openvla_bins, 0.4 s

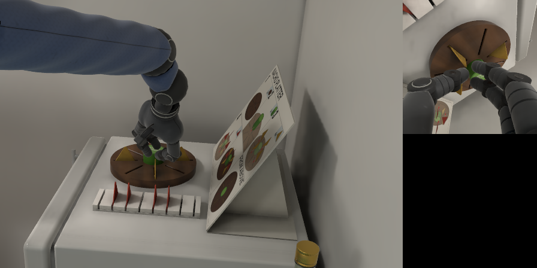R -109 40 1214, -17 51 84, -75 -62 23, 2, tips 0 -13 176, 15 12 178, -15 11 178. Camera 607, 6 -92 -39

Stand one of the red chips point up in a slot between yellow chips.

98 135 80 122 142 132 7 128 128 128 128 129 128 128 128 128
